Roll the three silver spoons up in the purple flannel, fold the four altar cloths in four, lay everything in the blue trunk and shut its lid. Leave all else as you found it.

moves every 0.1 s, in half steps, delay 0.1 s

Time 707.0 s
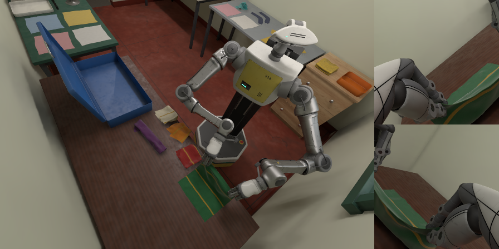C557 R557721328478591466451459423000t517540635i526554636m507553636r489545563e522697431 L586721289462591484584541536000t517457636i526447635m508447636r488453560e709699331

R497498500 Lt502484495
L500498503t502484495
Lt502484495
Lt502484495
Lt502484494
Lt502484494 B501500500
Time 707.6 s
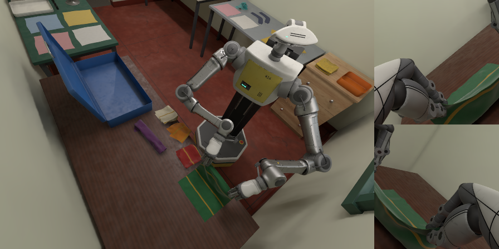C557 R556721328478591466451459423000t517540635i526554636m507553636r489545564e522697431 L586721289462591484584541536000t517457636i526447635m508447636r488453560e709699331

Lt502484495 B509499500
Lt502484495 B521497500
Lt502484495 B532496501
Lt502484494 B534496501
Lt502484494 B529496501
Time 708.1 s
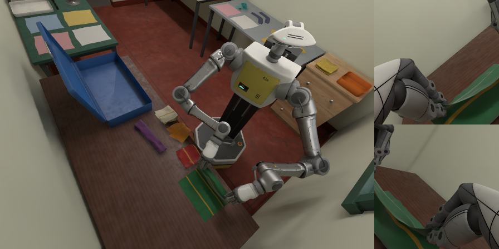C557 R548721319478591466451459423000t517540635i526554636m507553636r489545564e514697423 L577721281462591484584541536000t517458636i526447635m508447636r488453560e701699324

Lt502484495 B516498500
Lt502484495
Lt502484495
Lt502484495
Lt502484495
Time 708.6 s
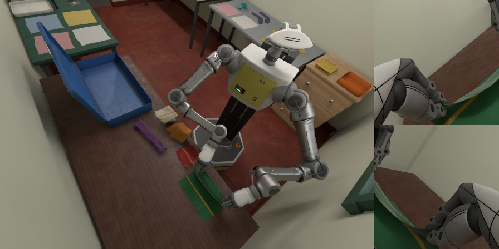C557 R546720318478591465451459423000t517540635i526554636m507553636r489545564e511697421 L576720279462591484583541536000t517458636i526447635m507447636r488453560e699699321

Lt502484495
Lt502484494
Lt502484494
Lt502484495
Lt502484495
